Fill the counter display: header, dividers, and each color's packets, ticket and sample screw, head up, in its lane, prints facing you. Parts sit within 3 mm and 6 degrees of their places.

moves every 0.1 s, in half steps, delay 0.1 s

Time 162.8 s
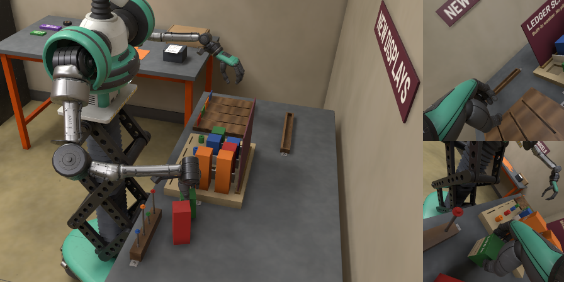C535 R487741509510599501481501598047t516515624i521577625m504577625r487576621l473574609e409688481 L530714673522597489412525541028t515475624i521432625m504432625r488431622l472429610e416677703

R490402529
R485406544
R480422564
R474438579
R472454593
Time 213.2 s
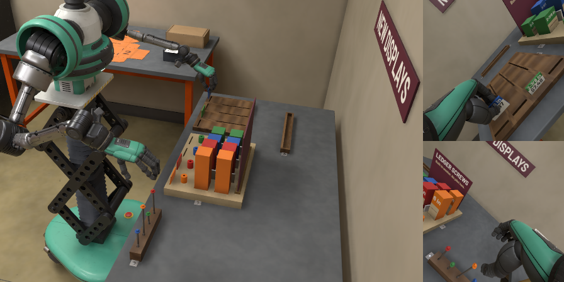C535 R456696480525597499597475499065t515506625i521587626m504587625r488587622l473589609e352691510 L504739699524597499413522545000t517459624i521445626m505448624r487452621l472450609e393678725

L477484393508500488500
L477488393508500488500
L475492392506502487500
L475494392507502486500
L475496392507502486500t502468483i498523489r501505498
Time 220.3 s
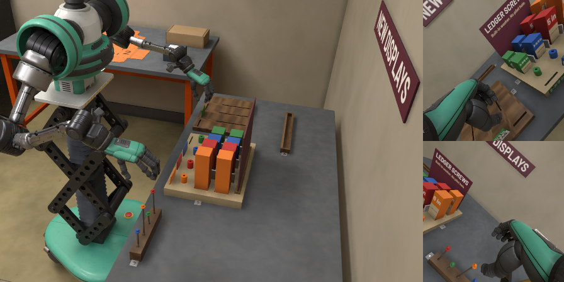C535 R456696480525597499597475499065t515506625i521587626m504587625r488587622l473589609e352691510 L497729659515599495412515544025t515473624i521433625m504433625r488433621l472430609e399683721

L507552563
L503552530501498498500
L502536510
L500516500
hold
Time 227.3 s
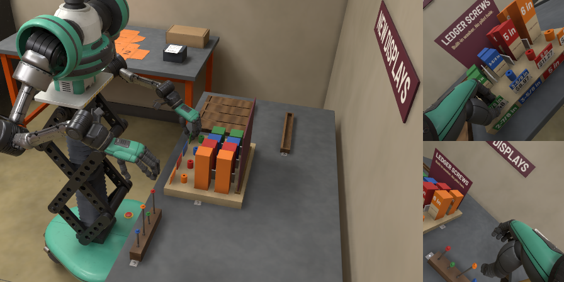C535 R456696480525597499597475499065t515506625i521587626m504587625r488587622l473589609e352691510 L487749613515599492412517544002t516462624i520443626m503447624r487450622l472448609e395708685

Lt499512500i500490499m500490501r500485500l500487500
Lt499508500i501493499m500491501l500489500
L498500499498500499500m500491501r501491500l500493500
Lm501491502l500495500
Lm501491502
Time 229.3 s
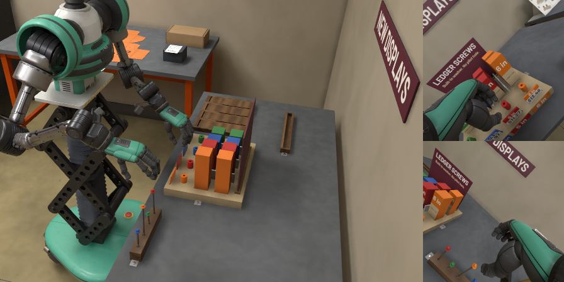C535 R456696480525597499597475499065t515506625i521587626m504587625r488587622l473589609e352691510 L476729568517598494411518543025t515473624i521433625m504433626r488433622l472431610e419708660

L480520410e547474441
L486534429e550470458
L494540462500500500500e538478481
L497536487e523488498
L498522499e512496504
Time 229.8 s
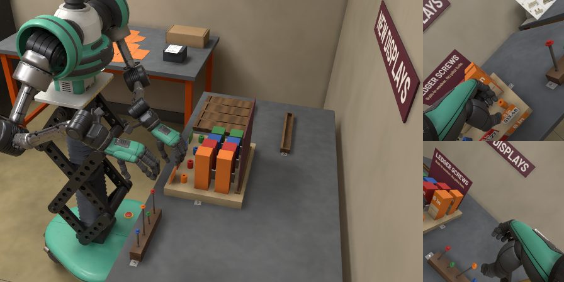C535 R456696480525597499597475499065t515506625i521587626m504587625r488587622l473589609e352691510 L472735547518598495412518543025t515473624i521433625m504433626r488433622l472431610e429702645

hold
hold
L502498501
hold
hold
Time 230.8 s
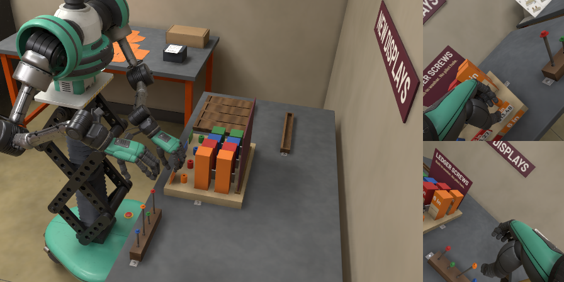C535 R456696480525597499597475499065t515506625i521587626m504587625r488587622l473589609e352691510 L472742547518598495412518544016t515469624i521438626m504439626r488438622l472437610e432701646

L501528503t500496500i500506500m500506500r500506500l500506500e517490502
L499524502t500496500i500506500m500506500r500506500l500506500e511494501
L500518500t500496500i500506499m500505499r500506500l500505500
L498510499t500496500i500505499
Lt501488496i499507497m500503498r500506500l500505499
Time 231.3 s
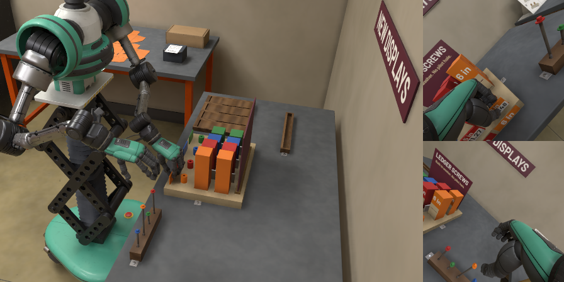C535 R456696480525597499597475499065t515506625i521587626m504587625r488587622l473589609e352691510 L472748547518598495412518544002t515464625i521446626m504448626r488447622l472446610e434699646

L500502500t503475489i498514494m501505497
Lt505466482i498520490m501508495
L500500500t504468483
L500500500i499522490m500510495r501506497
L500502500
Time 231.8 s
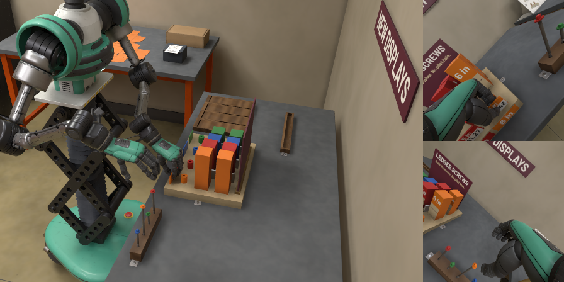C535 R456696480525597499597475499065t515506625i521587626m504587625r488587622l473589609e352691510 L472749547518598495412518544000t516460623i521446626m505449625r487451622l472450609e434699646

hold
hold
hold
hold
hold
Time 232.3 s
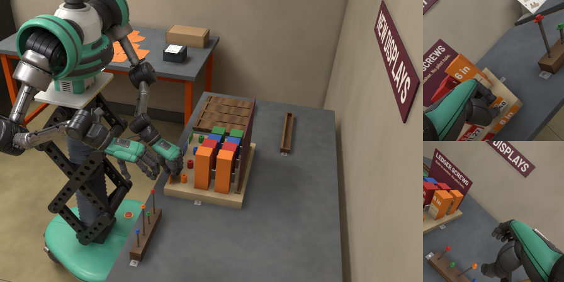C535 R456696480525597499597475499065t515506625i521587626m504587625r488587622l473589609e352691510 L472749547518598495412518544000t516461623i522447626m503450624r487453622l472450609e434699646

hold
hold
hold
hold
hold
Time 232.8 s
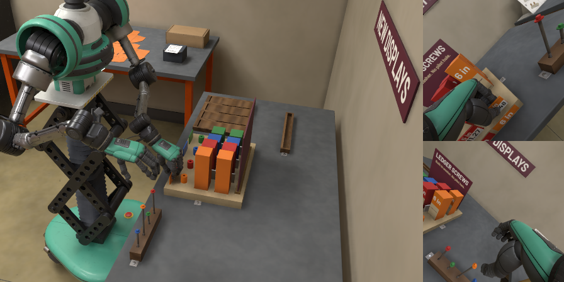C535 R456696480525597499597475499065t515506625i521587626m504587625r488587622l473589609e352691510 L472749547518598494412518544000t516461623i522447626m503450624r487453622l472450609e434699646

Lt502469484i497522489
Lt501470485
Lt500485494i499510496m501504498r501502499
L500500500t501500500i500499500m500499500r500499500
Lt500501500l500499500
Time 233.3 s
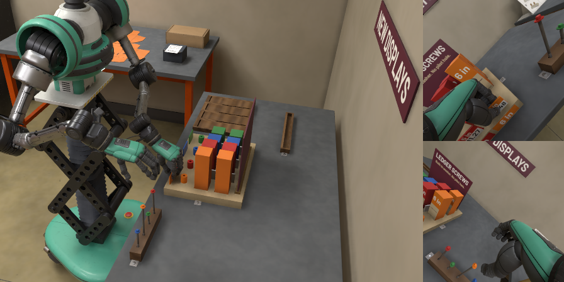C535 R456696480525597499597475499065t515506625i521587626m504587625r488587622l473589609e352691510 L472749547518598494412518544000t516461624i522447626m503450625r487453622l472450609e434699646

Lt500501500i500498500m500498500r500498500l500498500
Lt500501500i500498500m500498500r500498500l500497500
Lt500502500i500497500m500497500r500496500l500496500
Lt499509500i499490499m500489500r500490500l499489500
Ri500501500 Lt499510500m500488500r500486500l500487500
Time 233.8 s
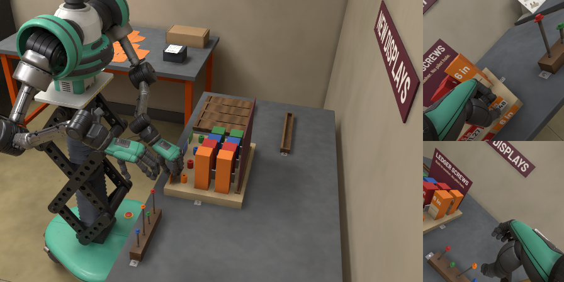C535 R456696480525597499597475499065t515506625i521587626m504587625r488587622l473589609e352691510 L472749547518598495412518544004t516464624i522443626m503447625r487450622l472448609e434699646

Rt500497500i499505500m500491498r500496499 Lt499506500
Rt500491500i497511500m501473486r500480492l502487501 Li500498500m500492502r500492500l500493500
Rt500485499i496516499m501463467r501459473l505460491 Lm501492502l500496500
Rt500485498i496514498m502468456r502460455l507450467 Lm501491502
Rt500490498m501483468r502476454l504467454 Lm501490503
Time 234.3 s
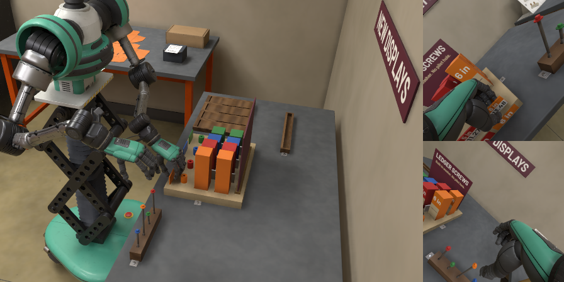C535 R456695480525597499597475499066t515498625i518598626m505560610r488564612l475572610e352691510 L471749547518598495412518544020t515472624i521435625m504440624r487435622l472433609e434699646

Rt500495499m501495486l501490462 Lm501490503
Rm501498493l500501483 Lm500490503
Rm500500495r500500498l500501493 Lm500490503
Rm500500496r500500499l500501497
L504504500m500492503
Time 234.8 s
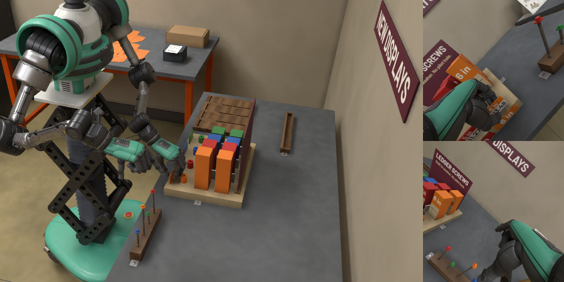C535 R456695480525597499597475499072t515487623i516606624m506543576r490540567l479539562e352691510 L471749547518598494412519544022t515472624i521435625m504435625r487434622l472432609e434699646

hold
R504508497501496503500t500504501i499496501l501500499 L504498500t500505500i500495500m500486502r500495500l501495500
R506524487502482505500t500510502i499490502 L504480500t500511500i500489500m500480501r500489500l501490500
R509542482502468510500t500511501i500488501 L507456499t500516500i500484500m500473499r500486500l501487500
R510554480502454514500t500512500i500486497e536480464 L506428501t500518500i500482500m500475498r500484500l500482500
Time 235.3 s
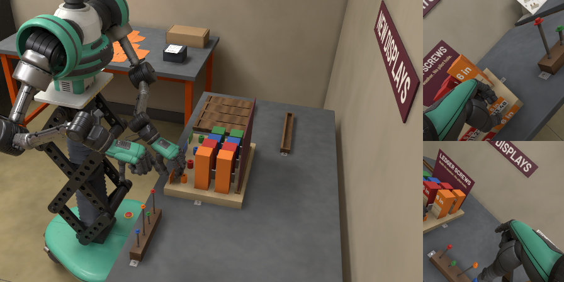C535 R456698480523597501597477504065t515492624i515601625m506544575r490540566l479539560e353690509 L471747547518598495412519544033t515476624i521430625m504427626r487429622l473428609e434699647

R510560485501448516500t500510496i500489492e545474460 L503406504t500518500i500482500m500484498r500482500l500485499
R509560491499446515500t500510490i500488485 L504396511t500518500i500483500m500491500r500481500l500487497
R504558496498450513500t501512483i501489485 L506394519t500515500i500486500m500492501r500485499l500487494e528482507
R503554499497464510500t501509486i502490490 L511398528t500514499i500490500m500492501r500487499e530480511
R502542501497480505500t501509491i501497496 L515400537i500493499r500491500e529482514
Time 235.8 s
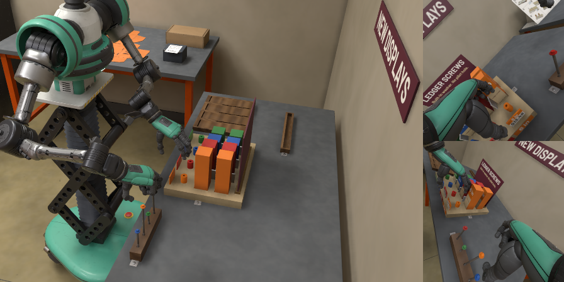C535 R458714476507599508588490547035t516511616i515579611m506544575r490540566l479539560e364683499 L473723549518598494412518544088t515504624i521402626m504399625r487402622l473406607e440696648

R501520503t500504497i501497500 L520406550i500496499l499494497e527484522
R499504502t500503499i500499500 L524416561e526486533
Ri500498499 L529428572e525488544
Ri499500500 L533440581e520490554
Rt500501500i500498500 L536454589e514492567
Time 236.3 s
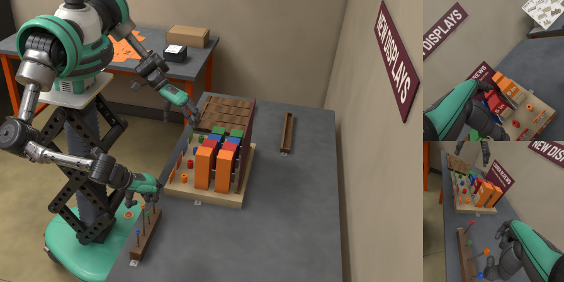C535 R458719476504600508583492555024t516519607i517573607m506544575r490540566l479539560e366683498 L478700563518598494412518545096t515512623i522395624m504393626r487393622l472396602e447692656

Rt500505499i501494499m500500497r500500498l500500498 L538466595500504500500e507492581
Rt500501500i500501500m500500499r500499500l500499500 L538480599499512502500e499492597
Ri500502501m500500501r500500501 L539488602499520502500
Ri499504501m500500502r500500501l500500501 L538494604501524503500
Rm500500501 L538498604501528503500
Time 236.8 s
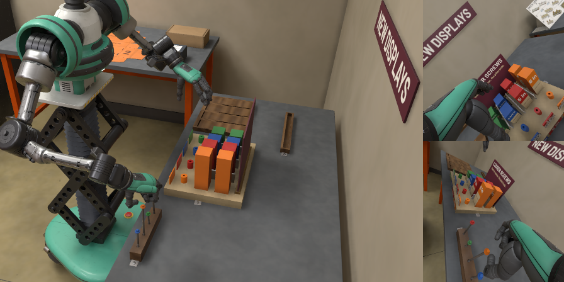C535 R458719476504600508583492554021t516521606i517572607m506543573r490540566l479539559e366683498 L488692589517598493416518552096t515512623i521395624m504393626r487393622l472395602e447690679

R500500500 L536502603498530504500
L532508603498528504500
L526514605499528502500
L525522604499528502500
L521530602501524503500
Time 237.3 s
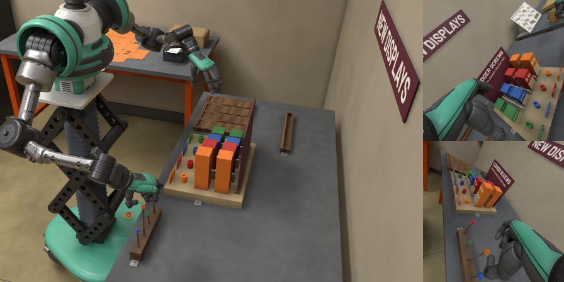C535 R458719476504600508584492554023t516521607i516574608m506544575r490540566l478539560e366683498 L497693616512599489433517572096t515512623i521395624m504393626r487393622l472395602e437681709

L517536600501520503500
L512544597499512502500
L507552595499506502500
L502556590
L500558589
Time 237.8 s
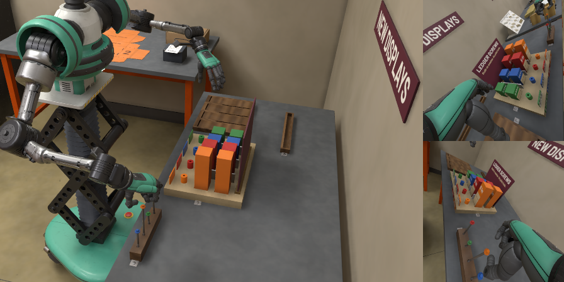C535 R458719476504600508584492554023t516521607i516574608m506544575r490540566l478539560e366683498 L502704643509599486444516581096t515512623i521395624m504393626r487393622l472395602e423667726

L501560588e461476521
L500558580e465494512
L499548569
L500534549503500499500
L499516524
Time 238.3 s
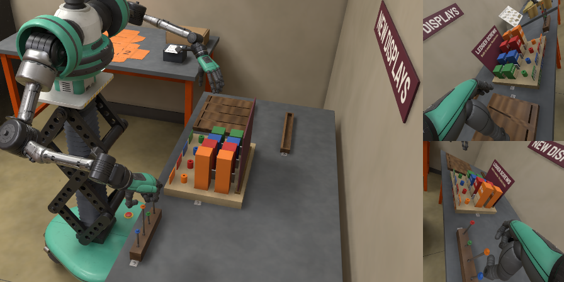C535 R458719476504600508584492554023t516521607i516574608m506544575r490540566l478539560e366683498 L502719665509599486444517581096t515512623i521395624m504393626r487393622l472395602e414662731

hold
hold
hold
hold
hold
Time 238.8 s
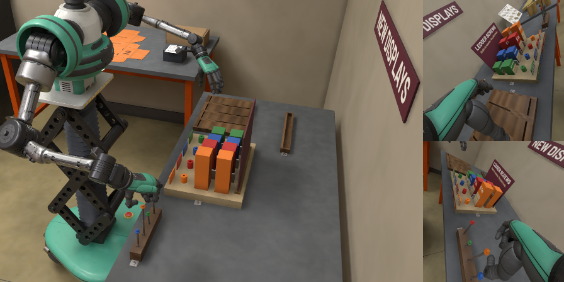C535 R458719476504600508584492554023t516521607i516574608m506544575r490540566l478539560e366683498 L502721668509599487444516581096t515512623i521395624m504393626r487393622l472395602e412662731

L499500497
hold
hold
hold
R498520499t501505500i501495500
R496542500
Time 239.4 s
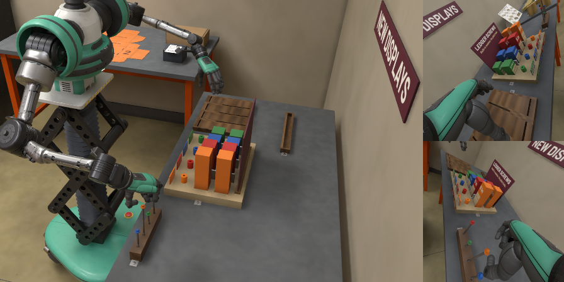C535 R458720476504600507583492554023t516521607i516574608m506544575r490540566l478539560e366683498 L502721667509599487444516581096t515512623i521395624m504393626r487393622l472395602e413662731

R497548501i501495500
R498540499t500502500i500495500
R500524500i500495500
Rt500501500i500495500
R500500500t500503500i500495500
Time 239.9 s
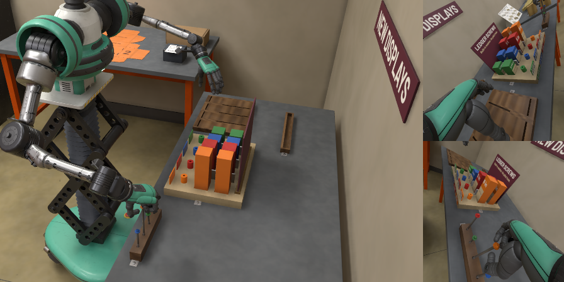C535 R457729476504600508584492554013t517526607i517565608m506543574r490540566l478539560e367686500 L502721667509599487444516581096t515512623i521395624m504393626r487393622l472395602e413662731

Rt500504500i500495500
Rt500504500i500495500
R500500500t501504500i501495500
Rt500503500i501495500
Rt500503500i501495500
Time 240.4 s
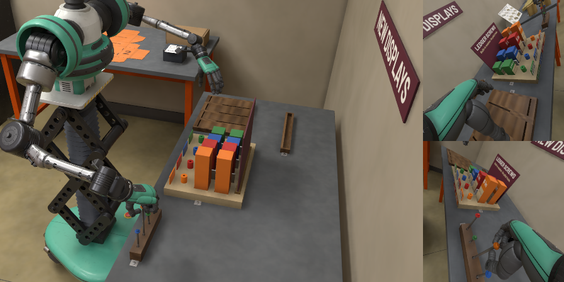C535 R457729476504600507584492554005t518531607i518558608m506543574r490540566l478539560e367686500 L502721667509599487444516581096t515512623i521395624m504393626r487393622l472395602e413662731

Rt500503500i501495500
Rt500504499i500495499
Rt500504499
Rt500502498i500496498
R500496500t501509494i502490493m500500497r500500498l501500498
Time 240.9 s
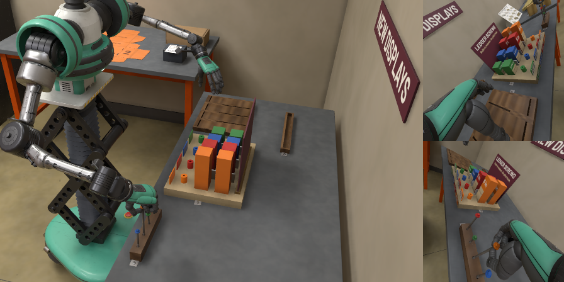C535 R457729476504600507584492554000t517535607i519554608m506543574r490540566l478539560e367686500 L502721667509599487444516581096t515512623i521395624m504393626r487393622l472395602e413662731

R500482500t502516490i504484488r500500497
R500462500t503517490i504484488m500500497l501500497
R502436505t503519489i503482487m500500497r500500497
R509418513m500500497r500500497l501500497
R523420536m500500497
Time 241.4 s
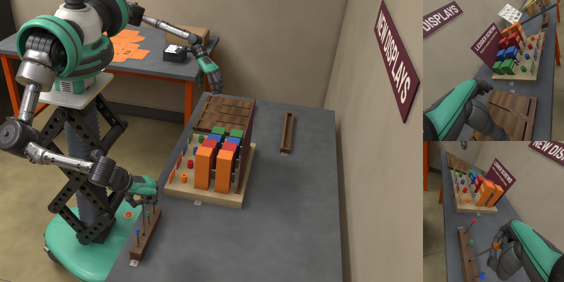C535 R458719477504600507584492554000t517535606i519552608m506543570r490540562l479539556e366684499 L502721667509599487444516581096t515512623i521395624m504393626r487393622l472395602e413662731

R539430557m500500497r500500497l500500498
R549446573m500500497l500500498
R551460581
R550468587m500500497r500501498l500501498
R549474591
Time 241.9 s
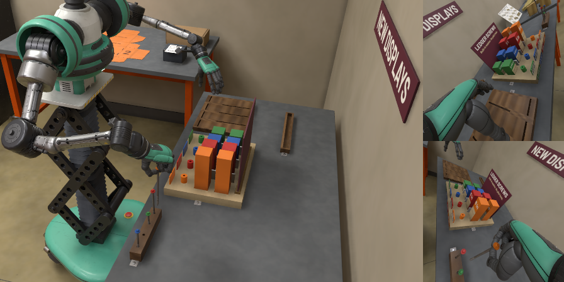C535 R469704494504600507584493555000t518535606i519552608m506543566r490540559l479539553e371681497 L502721667509599487444516581096t515512623i521395624m504393626r487393622l472395602e413662731

R542480595
R536484598m500501499r500501499l500501499
R531488600
R528492601
R525500604m500501499r499501499l500501499
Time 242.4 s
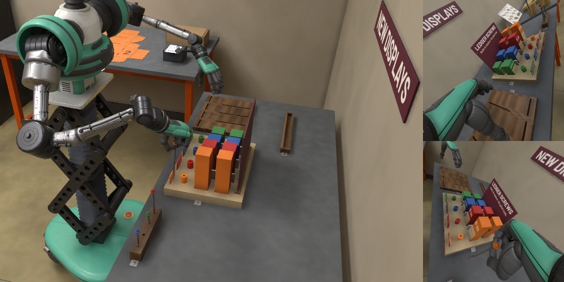C535 R480700523504600507584493554000t518535606i519552608m506544563r490541557l478541551e382684499 L502721667509599487444516581096t515512623i521395624m504393626r487393622l472395602e413662731

R521508602
R518524594
R516538580
R510546552
R505544522
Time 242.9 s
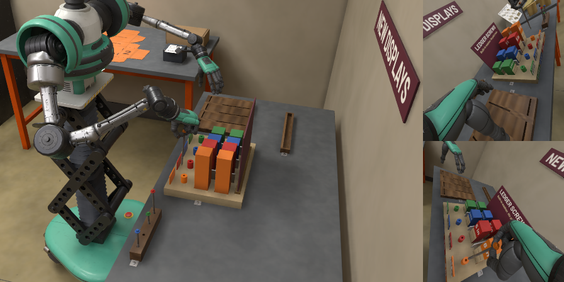C535 R485706545504600507583492555000t518535606i519552608m506545562r490542556l478542551e389689505 L502721667509599487444516581096t515512623i521395624m504393626r487393622l472395602e413662731

R500528504
R498510499
hold
hold
R505498494
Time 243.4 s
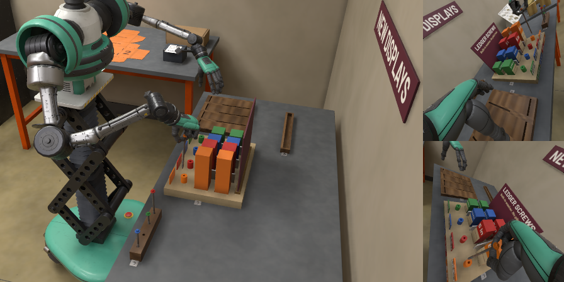C535 R485711546504600508583492554000t518535606i519552608m506545562r490542556l478542551e387691507 L502721667509599487444516581096t515512623i521395624m504393626r487393622l472395602e413662731

R511498487
R512500486
R511500487
R506498492
hold
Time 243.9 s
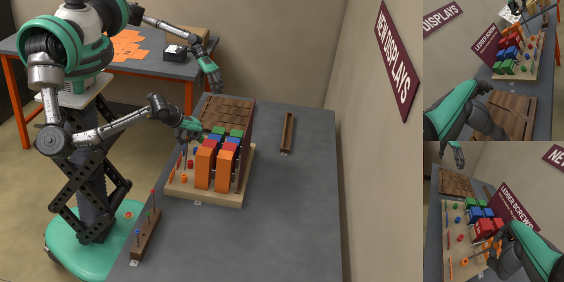C535 R488711543504600508583492555000t518535606i519552608m506545562r490542556l478542551e389691507 L502721667509599487444516581096t515512623i521395624m504393626r487393622l472395602e413662731

R500500500
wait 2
R498504499
R498508499
R496510500
R496510500
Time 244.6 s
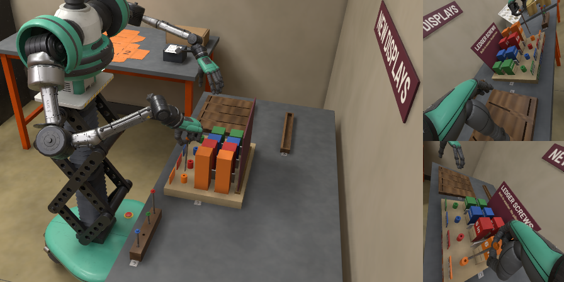C535 R488712543504600508583492554000t518535606i519552608m506545562r490542556l478542551e389691507 L502721667509599487444516581096t515512623i521395624m504393626r487393622l472395602e413662731

R497510501498500499500
R498510499
R500510500
R500510500
R499510502
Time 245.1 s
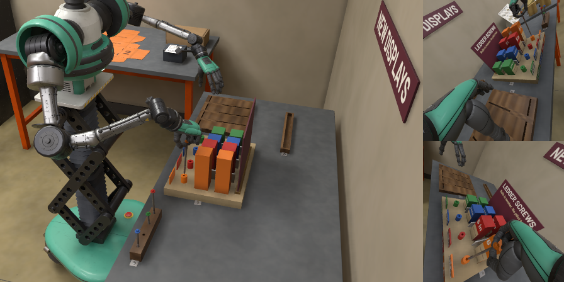C535 R487715543505600507583492555000t518535606i519552608m506545562r490542556l478542551e387691507 L502721667509599487444516581096t515512623i521395624m504393626r487393622l472395602e413662731

R499510502
R500510500
R497508501
R494506504496500498500
R491506505495500497500
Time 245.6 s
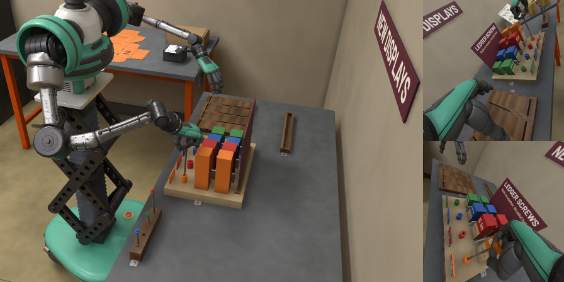C535 R487718543505600507583492555000t518535606i519552608m506545562r490542556l478542551e386692507 L502721667509599487444516581096t515512623i521395624m504393626r487393622l472395602e413662731

R490506506493500496500
R492506507495500497500
R494506504496500498500
R495510502496500498500
R497512501496500500500
